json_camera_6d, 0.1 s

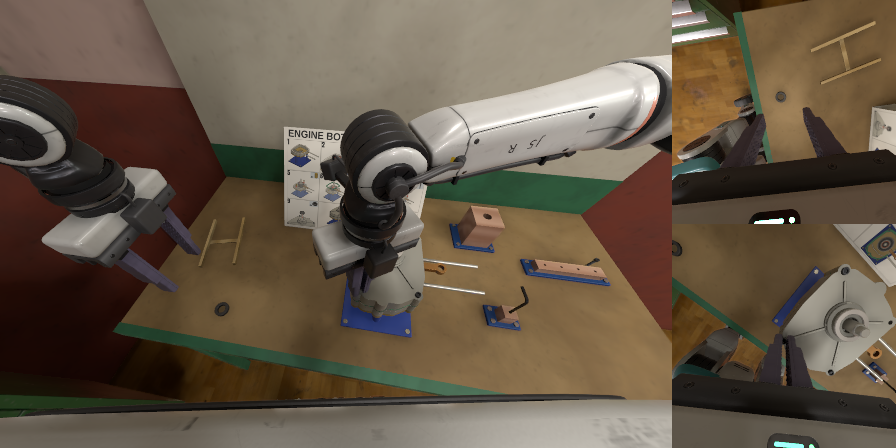R 39 108 391, 0 63 77, 93 -29 23, 7. L -276 75 397, 0 63 77, 15 -76 63, 62. Base. Camera 550, 0 -63 -77
{"right": {"position": [0.039, 0.108, 0.391], "rotation": [-0.374, -0.717, 0.588, 0.927, -0.291, 0.234], "gripper": 0.007}, "left": {"position": [-0.276, 0.075, 0.397], "rotation": [-0.988, -0.117, 0.097, 0.153, -0.764, 0.627], "gripper": 0.062}, "base": [0.000, 0.000, 0.000]}

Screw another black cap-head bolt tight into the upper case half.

{"right": {"position": [0.039, 0.107, 0.392], "rotation": [0.114, -0.768, 0.630, 0.993, 0.086, -0.074], "gripper": 0.000}, "left": {"position": [-0.277, 0.074, 0.397], "rotation": [-0.988, -0.117, 0.097, 0.152, -0.764, 0.627], "gripper": 0.062}, "base": [0.000, 0.000, 0.000]}
